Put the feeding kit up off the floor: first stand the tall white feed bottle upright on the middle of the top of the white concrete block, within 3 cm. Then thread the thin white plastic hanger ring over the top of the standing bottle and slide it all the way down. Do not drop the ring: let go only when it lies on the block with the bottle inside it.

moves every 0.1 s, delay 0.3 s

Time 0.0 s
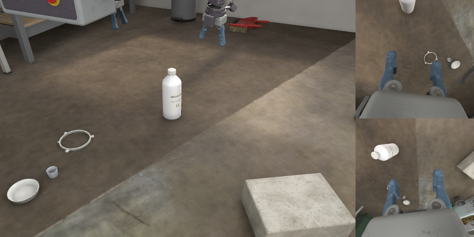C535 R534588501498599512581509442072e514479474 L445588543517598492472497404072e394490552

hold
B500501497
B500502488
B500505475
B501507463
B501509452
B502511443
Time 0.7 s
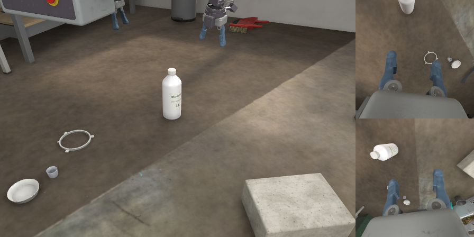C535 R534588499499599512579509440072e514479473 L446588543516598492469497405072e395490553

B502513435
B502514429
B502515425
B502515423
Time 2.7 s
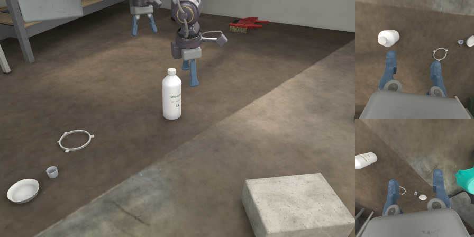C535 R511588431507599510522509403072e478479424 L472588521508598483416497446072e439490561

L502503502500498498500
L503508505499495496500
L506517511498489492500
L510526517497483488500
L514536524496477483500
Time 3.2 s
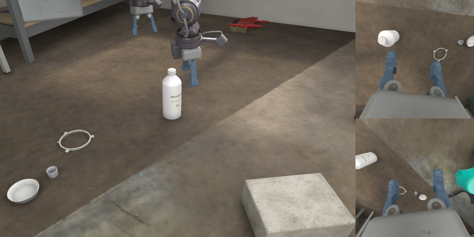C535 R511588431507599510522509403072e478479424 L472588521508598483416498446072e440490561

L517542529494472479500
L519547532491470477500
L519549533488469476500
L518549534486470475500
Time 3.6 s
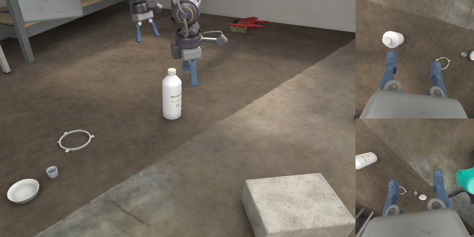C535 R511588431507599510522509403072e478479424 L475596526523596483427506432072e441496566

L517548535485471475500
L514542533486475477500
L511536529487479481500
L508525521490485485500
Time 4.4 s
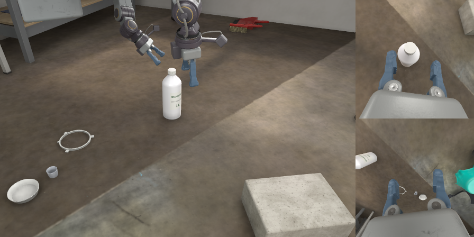C535 R511588431507599510522509403072e478479424 L487625546574567489484502401072e436536583

hold
hold
L502502500
L505506499
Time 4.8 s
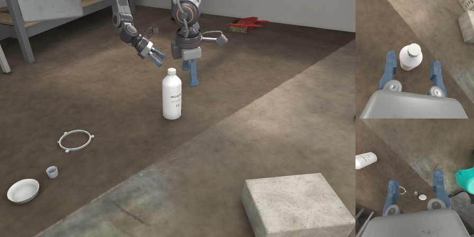C535 R511588431507599510522509403072e478479424 L487627548578563491488500401072e435540583

L511512498
L516518498500500500490
L520523498
L521525497
L521525497
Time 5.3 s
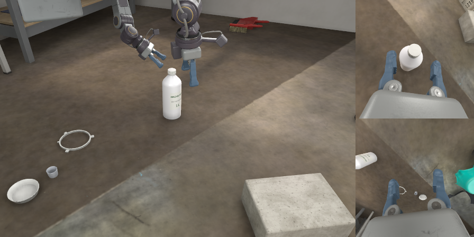C535 R511588431507599510522509403072e478479424 L489629547578562491488500401072e436542582

L519523497
L515518498
L510513499500500500500
L505507500
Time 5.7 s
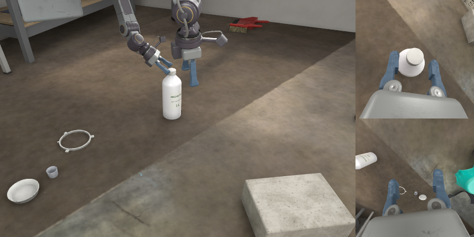C535 R511588431507599510522509403072e478479424 L496638546578562491488500401062e437549576

hold
hold
L500500500500500500460
L501500500500500500460
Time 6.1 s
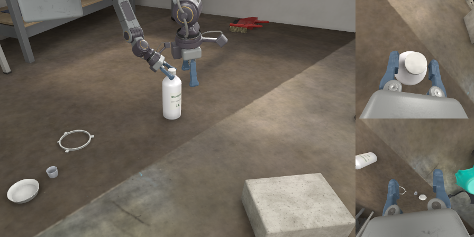C535 R511588430507599510522509403072e478479424 L500643546578562491488500401062e437555572

L501500500500500500460
hold
L500500500500500500460
L500500500500500500460
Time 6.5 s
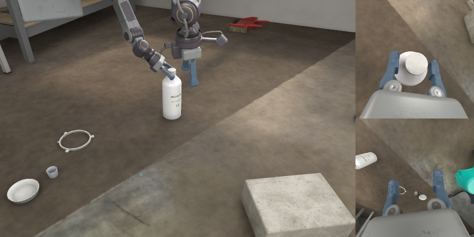C535 R511588430507599510522509403072e478479424 L501643546578562491488500401058e437555572

L500500500500500500462
hold
hold
hold
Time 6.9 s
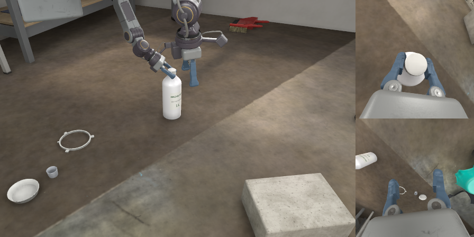C535 R511588430507599510522509403072e478479424 L501643546578562491488500401034e437555572

hold
hold
L499498500
L499493500
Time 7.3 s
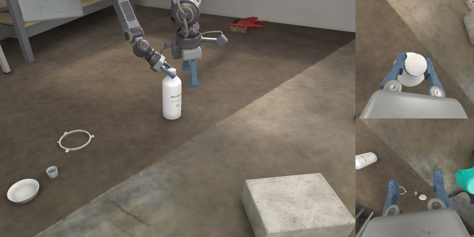C535 R511588430507599510522509403072e478479424 L501643546578562491488500401033e437555572

L499483500
L500472500e506473512
L502460501e506464516
L502450502e506458518
L502444501
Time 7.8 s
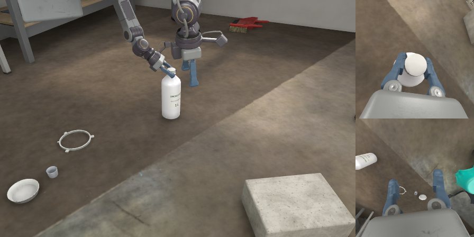C535 R511588430507599510522509403072e478479424 L500641546577563491488500401032e437553573

L501445501
L501451500
L501459500
L502470499
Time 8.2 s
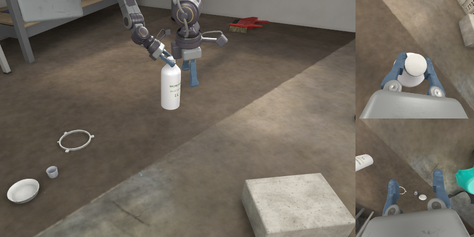C535 R511588430507599510522509403072e478479424 L500626546577563491488500401032e439539579

L502479500
hold
hold
hold
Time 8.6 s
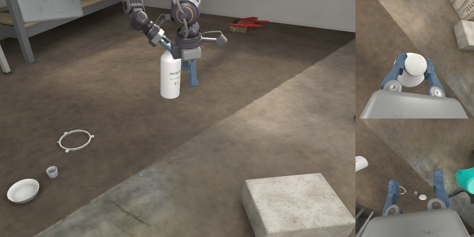C535 R511588430507599510522509403072e478479424 L500612546577563491488500401032e438528583

hold
hold
hold
hold
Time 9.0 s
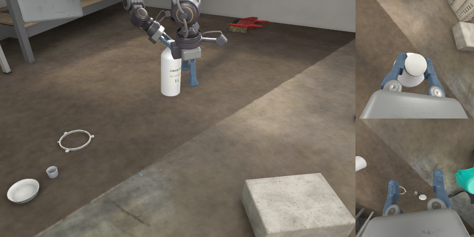C535 R511588430507599510522509403072e478479424 L501609546578562491488500401032e437526584

L501499501
hold
hold
hold
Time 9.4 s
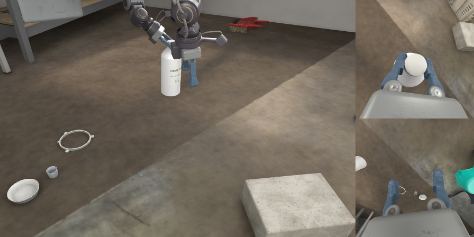C535 R511588430507599510522509403072e478479424 L501609546578562491488500401032e437526584

hold
B503499495
B509497487
B516494477
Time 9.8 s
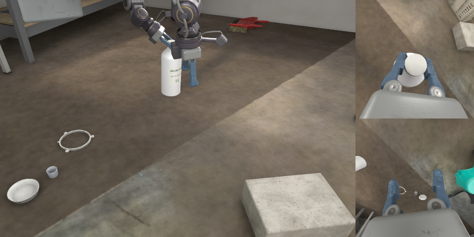C535 R511588430507599510522509403072e478479424 L501609546578562491488500401032e437526584

B523491467
L505497499 B529489458
B534486451
B539484443
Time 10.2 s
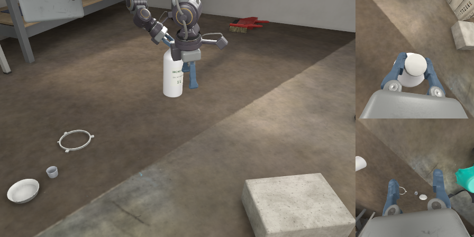C535 R512588427507599510519509402072e479479421 L505610543577563488485500401032e444526583

B543482436
B546481431
B550479426
B552478422
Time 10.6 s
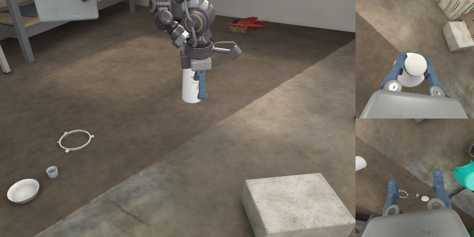C535 R518588412509599509504509400072e485479411 L528609528575562477471500404032e473526576

B554477420
B554476419
B555476419
B554476419
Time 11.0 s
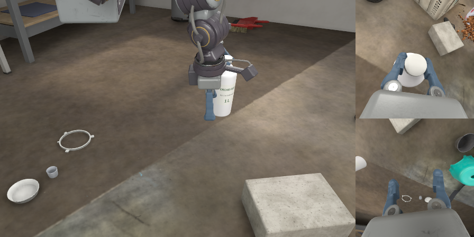C535 R522588388510599507483509402072e489479395 L558609499568562461450500413032e514526558

B552477422
B550479425
B547480430
B544482435
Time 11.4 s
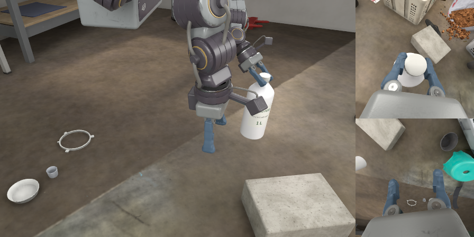C535 R521588361512599504459509409072e490479376 L582609460556562446431500428032e554526528

B539484442
B534486449
B529488457
B524491465
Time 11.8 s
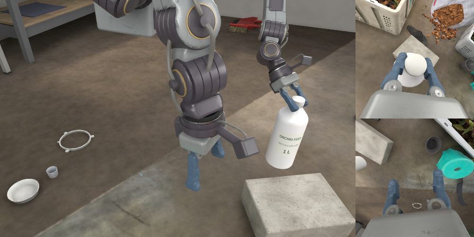C535 R514588338512599502441509420072e487479359 L595609422544562435417500444032e581526495

B517494475
B510496484
B504498494
hold
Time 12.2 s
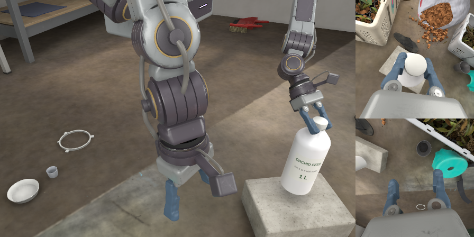C535 R507588325513599500431509428072e483479349 L598609396535562430410500456032e595526471

hold
hold
hold
hold
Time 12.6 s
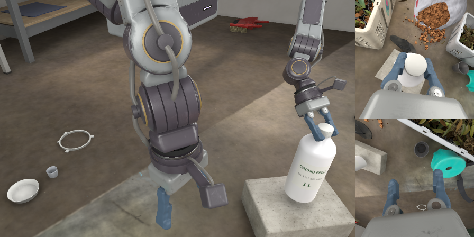C535 R505588322512599500429509430072e482479347 L598609392533562429409500458032e597526466

hold
hold
hold
hold
